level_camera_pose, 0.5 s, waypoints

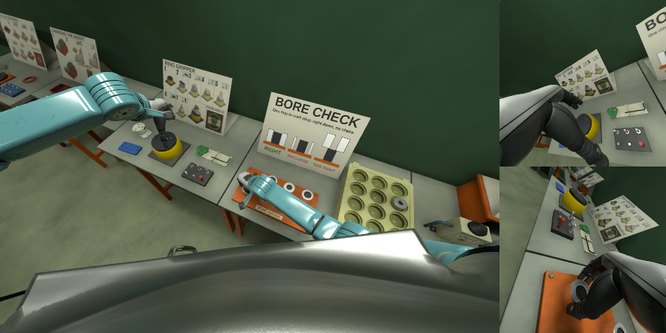R -16 710 331, 1 100 1, -49 0 87, 46, tips 14 15 125, 22 75 125, 3 77 126. L -258 415 401, 0 100 0, 11 0 -99, 96, tips 15 12 123, 21 -106 124, 4 -106 125. Base. Camera 1623, 0 85 53, 100 0 0
R496677333501600501451500587046t500500500i500500500m500500500 L436604350500600500511500401096t500500500i500500500m500500500 B500500500

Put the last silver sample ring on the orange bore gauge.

R496676333501600501451500587058t501495500i499507500m501506499 L435604350
